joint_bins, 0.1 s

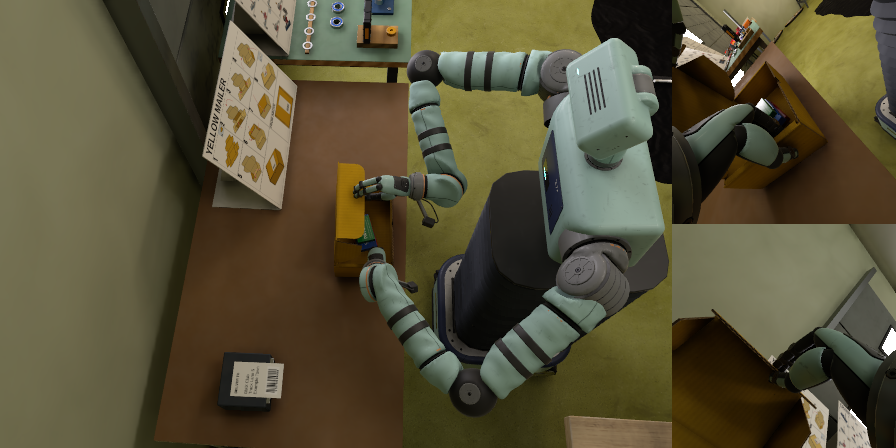R joints 83 33 -93 120 30 -134 155, 503 -11 1029, 85 3 -53, 53 2 85, 6, tips 13 29 104, 17 47 106, 7 49 107. L joints 53 52 -54 102 104 -67 -15, 456 110 866, 0 0 -100, -14 99 0, 4, tips 12 -31 104, 17 -46 105, 4 -48 105. Torso joints 252. Base. Camera 478 605 2183, 6 -42 -90, -100 -6 -4

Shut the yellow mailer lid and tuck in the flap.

123 127 128 125 121 132 125 21 128 126 128 128 131 128 128 131 128 128 128 128 128 128 128 128 0 128 128 128 128 128 128 128 128 128 128 128 128 128
